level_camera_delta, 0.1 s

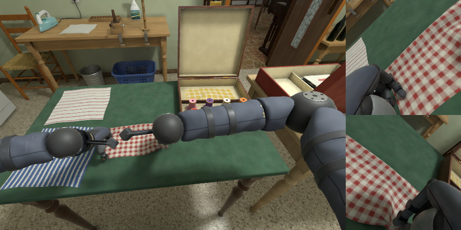R -43 474 342, 0 100 2, -15 -2 99, 0, tips 9 45 121, 21 44 123, 6 44 68, -10 41 61, -21 40 55. L -238 505 326, 0 100 1, -2 1 -100, 24, tips 14 -19 124, 15 -73 126, 6 -43 74, -10 -40 66, -21 -39 60. Base. Head 2 45. Camera 1320, 0 71 71, 100 0 0

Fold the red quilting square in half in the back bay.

R500500501t502500500i500504501m500500500r500500500l500500500 L500504500500500500479t502483496i502516496m500500498r500500498l500500498 B500500500
